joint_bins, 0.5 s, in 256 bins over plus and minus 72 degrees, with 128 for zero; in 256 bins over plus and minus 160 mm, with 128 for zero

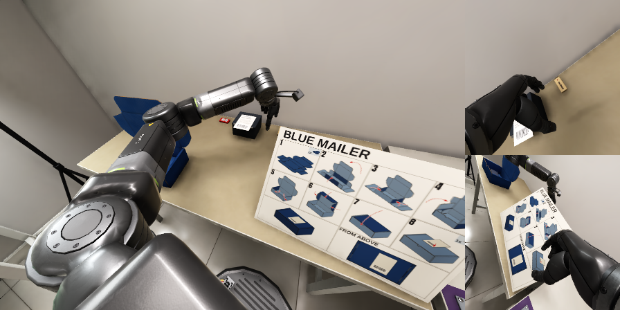R joints 25 77 7 132 111 -69 -14, 341 -232 1017, 10 20 -98, 48 85 22, 32, tips 15 14 125, 15 79 126, 6 43 75, -10 40 66, -22 39 60. L joints 85 46 -70 88 51 -76 53, 634 285 926, 4 1 -100, -97 -23 -4, 81, tips 15 1 124, 24 -94 125, 6 -95 125, -10 -41 66, -22 -39 60. Torso joints 227. Base. Head 38 42. Camera 109 51 1314, 51 46 -73, 61 -79 -6

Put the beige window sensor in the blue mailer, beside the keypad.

128 128 128 128 128 128 128 86 128 128 128 128 128 128 128 128 128 128 128 128 128 128 128 129 110 126 94 127 137 119 244 129 132 128 128 123 128 128 123 128 128 128 128 128 128 128 128 128 128 128 128 128
